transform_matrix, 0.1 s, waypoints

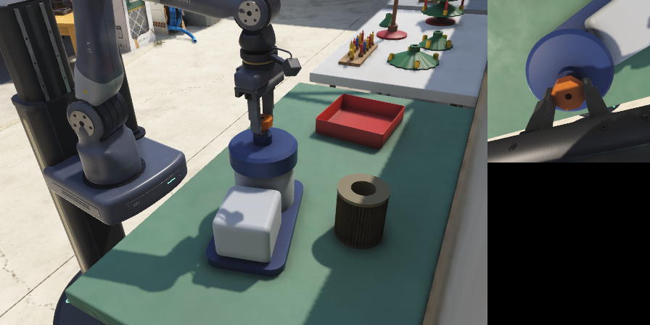R 462 122 216, 0 1 -100, 9 -100 -1, 38. Camera 903 -472 605, -54 64 -55, 79 61 -6
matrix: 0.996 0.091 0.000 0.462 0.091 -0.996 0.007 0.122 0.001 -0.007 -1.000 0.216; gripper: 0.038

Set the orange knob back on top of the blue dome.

matrix: 0.995 0.100 0.001 0.462 0.100 -0.995 0.006 0.122 0.002 -0.005 -1.000 0.210; gripper: 0.000
